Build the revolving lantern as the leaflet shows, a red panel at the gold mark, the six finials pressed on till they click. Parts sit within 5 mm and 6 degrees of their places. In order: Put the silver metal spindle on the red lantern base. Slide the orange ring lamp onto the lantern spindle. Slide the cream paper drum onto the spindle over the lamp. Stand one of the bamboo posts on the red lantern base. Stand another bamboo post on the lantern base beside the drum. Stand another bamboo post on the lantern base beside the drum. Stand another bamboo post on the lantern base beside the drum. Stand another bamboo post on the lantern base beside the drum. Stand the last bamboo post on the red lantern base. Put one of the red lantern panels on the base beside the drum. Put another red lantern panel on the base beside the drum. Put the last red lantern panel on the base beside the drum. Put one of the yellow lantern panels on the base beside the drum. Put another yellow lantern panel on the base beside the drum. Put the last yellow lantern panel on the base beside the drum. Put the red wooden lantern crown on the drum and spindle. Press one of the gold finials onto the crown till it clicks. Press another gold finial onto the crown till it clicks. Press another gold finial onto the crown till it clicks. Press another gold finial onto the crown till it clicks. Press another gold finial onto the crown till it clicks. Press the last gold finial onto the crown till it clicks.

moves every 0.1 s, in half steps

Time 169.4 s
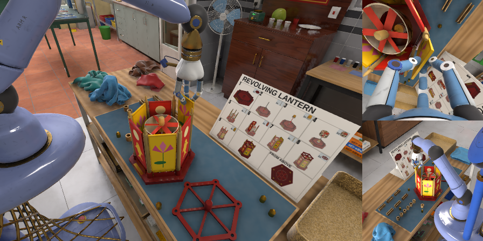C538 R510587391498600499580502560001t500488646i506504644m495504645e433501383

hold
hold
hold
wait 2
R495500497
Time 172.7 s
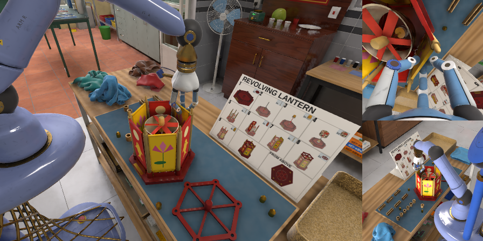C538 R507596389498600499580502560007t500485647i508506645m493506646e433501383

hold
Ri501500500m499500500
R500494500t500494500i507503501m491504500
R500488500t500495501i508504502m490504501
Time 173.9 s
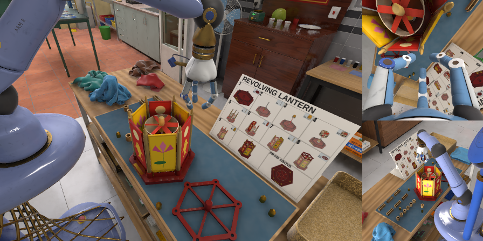C538 R518582375498600499580502560034t500475647i522513647m479512647e438502377

R542534409
R530550410
R519560414501500497500e530522476
R513566416
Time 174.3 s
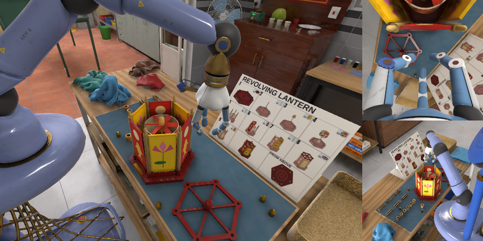C538 R524593356498600499580502560034t500475647i522513647m479512647e447508370

R512566419499498498500
R510568419499498498500
R506572422
R505576425
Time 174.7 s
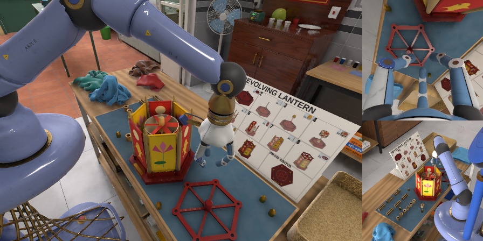C538 R526608339499600499579502561034t500475647i522513647m479512647e454514363

R505578431
R502582436501502497500
R500572449
R501552464499502498500
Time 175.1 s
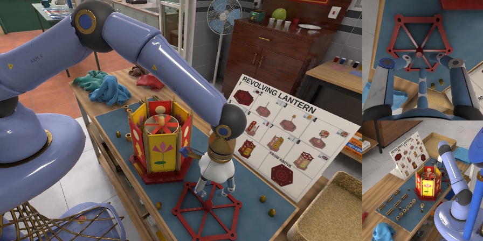C538 R527624327499600500580501560034t500475647i522513647m479512647e460523355

R500528481
hold
hold
R500498500
hold
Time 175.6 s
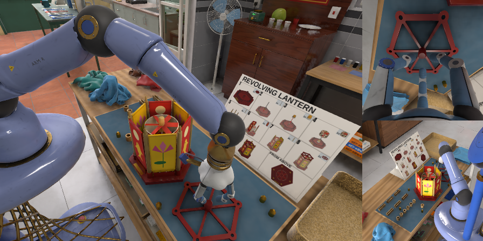C538 R527627325499600500580501560034t500475647i522513647m479512647e461525354

R500504500
R502520499
R501538497499502498500
R501548497
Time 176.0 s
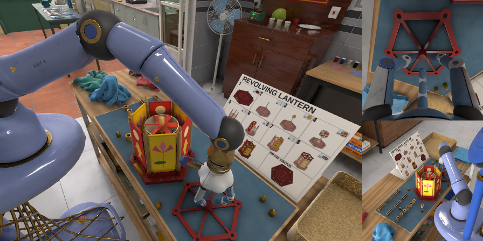C538 R527631325500600500580500560034t500475647i522513647m479512647e463527353

R500546500t500503500i496498500m503498500
R500534500t500505500i495497500m505497500
R500522500t500505500i495497500
R500512500t500505500i495497500m505497500
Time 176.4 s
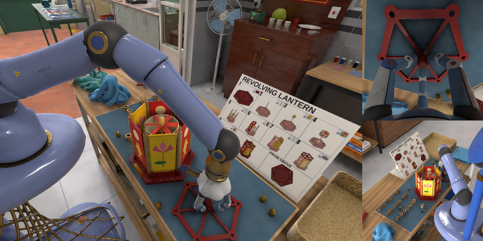C538 R527639325500600499581500559025t500479647i518510647m483510647e464531353

Rt500505500i495497500m505497500
Rt500501500i497498500m505497500
Rt500505497i493496496m506496496
Rt500512494i484491491m515491491
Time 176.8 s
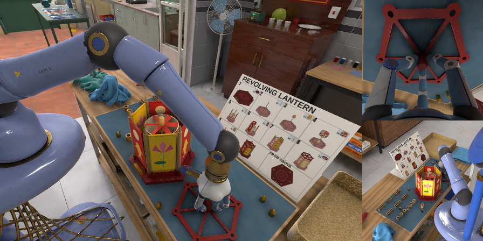C538 R527639325500600499581500559020t500481647i515509647m485509647e465531353

Rt500518491i477487485m522487485
Rt500519491i477487485m522487485
Rt500518491
R500496500
R500488500i478486485e498496507
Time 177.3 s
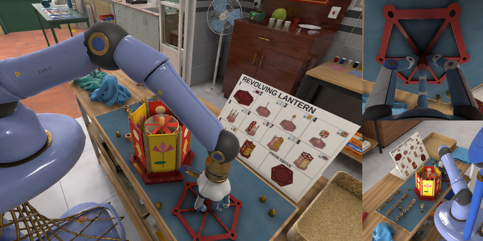C538 R527639325500600499581500559018t500482646i514509647m486508646e465531353

R500478500
R498466501
R500450500
R501426504
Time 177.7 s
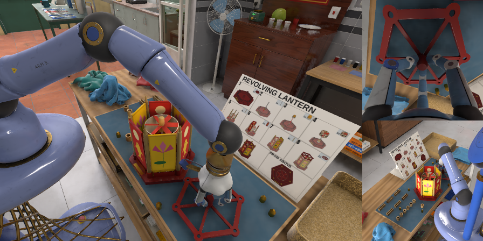C538 R527630325500600499581500559018t500482646i514509647m486508646e463527354

R501408510
R501398516501502502500
R502392520
R503388522
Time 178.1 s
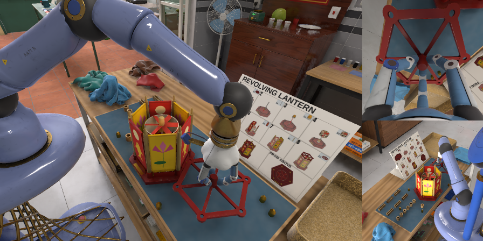C538 R528608329500600500581500559018t500482646i514509647m486508646e457517356

R504390524e475468514
R502390527501502502500
R498394532
R488404535
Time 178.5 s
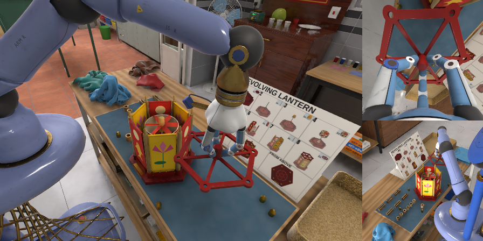C538 R528585335500600500582500558018t500482646i514508647m486508646e451510358

R475416546
R455442561
R435468572i479485485m521486486
R423484580
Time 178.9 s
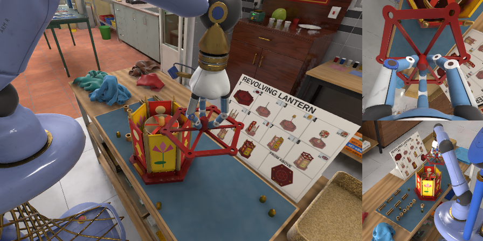C538 R517574348500600500582500558018t500482646i514508646m486508646e440499363

R419492581501498502500
R421498580e424456527
R420504578
R422510578499498503500
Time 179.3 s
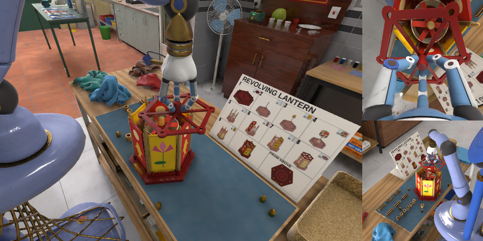C538 R500575365500600500581500559018t500482646i514508646m486508646e423489368

R427512572
R444516554
R464516537
R483510518
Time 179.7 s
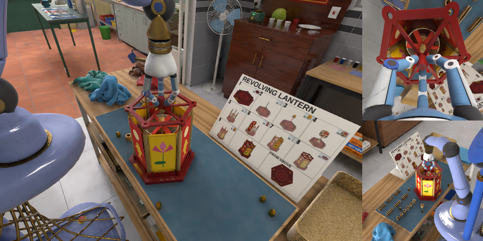C538 R489578375500600499581501559018t500482646i514508646m486508646e413485368

hold
hold
hold
R501500497
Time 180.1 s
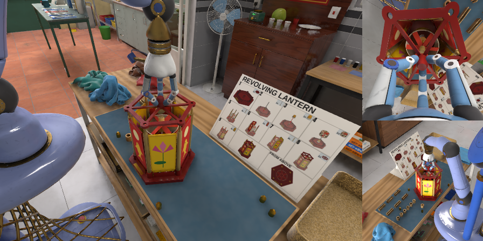C538 R489578375499600499581501559018t500482646i514508646m486508646e413485368

R503500495501504502500
R503502495501506504500m520486487
R504506499
R500510500500500500500
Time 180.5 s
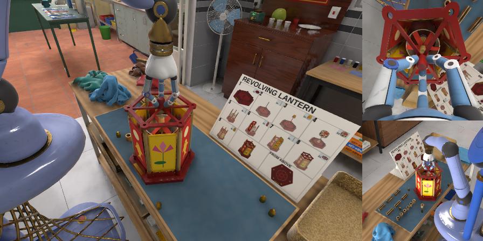C538 R489579374498600500582502557018t500482646i514508646m486508646e415486369

R500512500
R500512500
R500512500
R500510500
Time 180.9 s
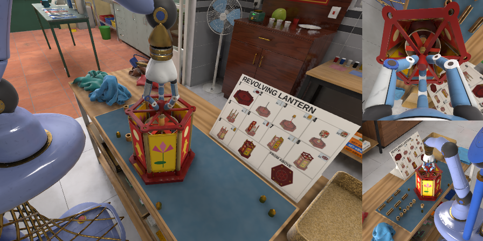C538 R489582374498600500582502557018t500482646i514508646m486508646e415486369

R500510500
R500510500
R500510500
R499510498
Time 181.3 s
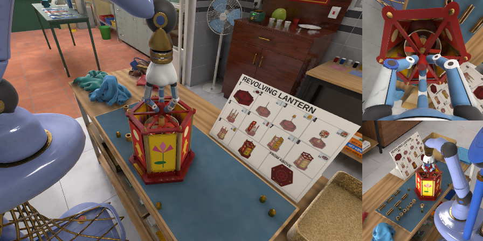C538 R489584374498600500582502557018t500482646i514508646m486508646e416487370

R499512498
R500512500
hold
R500502500
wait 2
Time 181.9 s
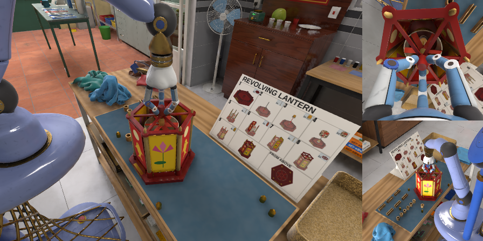C538 R489586374498600500582502557018t500482646i514508646m486508646e417487370

R500500500
hold
Rt500518490i479486486m519485487
hold
Rt500515492i483488489m516488490
Rt500506498i493495497m506496497
Rt500500501i501500500m500501500
Rt500499500i501501500m499501500
Rt500499500i501501500m499501500
Rt500498499i501501499m498501499
Ri502501499
Rm499501500
Rt500498500i502501500m498501500
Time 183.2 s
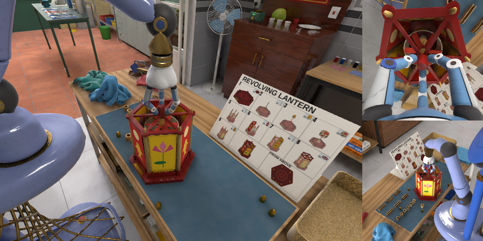C538 R489586374498600500582502557025t500478646i518510646m483510646e417487370

R500494500t500497500i504502500m496502500
R500488500m496502500
R500474500
R499462498t500502501i499500501m501500501
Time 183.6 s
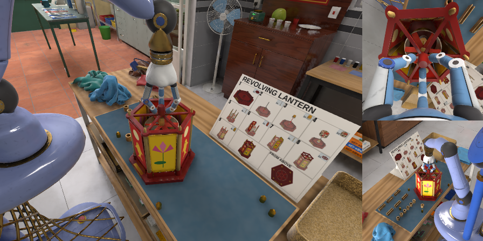C538 R489583374498600500582502557033t500475646i521512646m479512646e416486370

R500460487t500503499i496498499m504498499
R501464470t500501500i499500500m500500501
R502484442500500500500t500504498i495497498m504497498
R503504417t500509497i489494495m511494495
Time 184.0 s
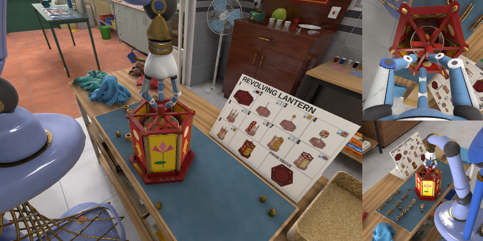C538 R489576368498600500582501557028t500478646i519511646m481511646e414485366

R505522404t500501500i499499500m502499499
R505530404500498500500t500497502i504502502m496502502
R505536404499498498500
R501542407
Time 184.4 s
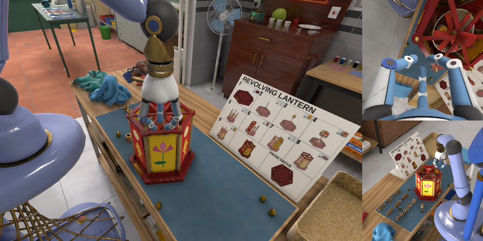C538 R491582347498600501581501558025t500479646i518510646m483510646e418486362

R500556416
R501570430
R500584448
R498592461
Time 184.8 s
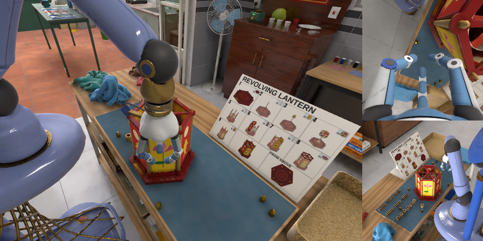C538 R491597332498600500581501558027t500478647i519511646m481511646e428490359

R496598474499498498500
R494600483
R494600487e553540494
R494594489e550542492
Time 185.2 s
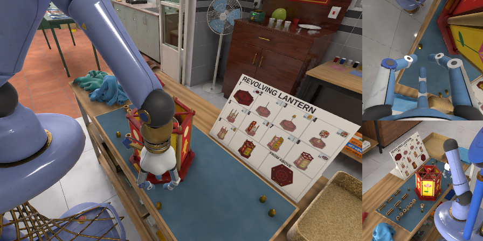C538 R490618327498600500581501559027t500478647i519511646m481511646e440498357

R498574492
R498550494499500498500
R497526497
hold
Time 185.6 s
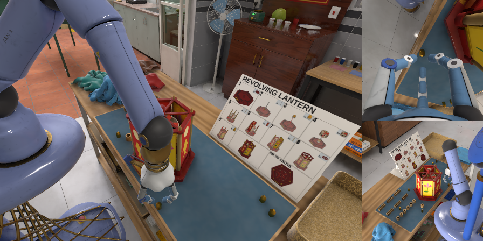C538 R489630325499600500581501559027t500478647i519511646m481511646e447504355

R500500500499500498500
hold
hold
R497518499
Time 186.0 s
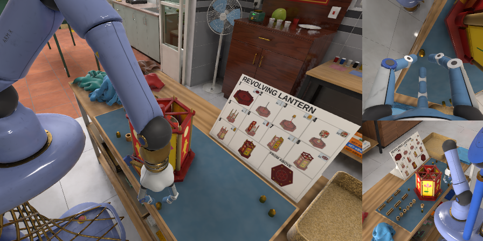C538 R489630325500600500581500559027t500478647i519511646m481511646e447504355

R497536499
R499546498
R500544500t500503500i498499500m502499500
R500534500t500505500i496498500m504498500
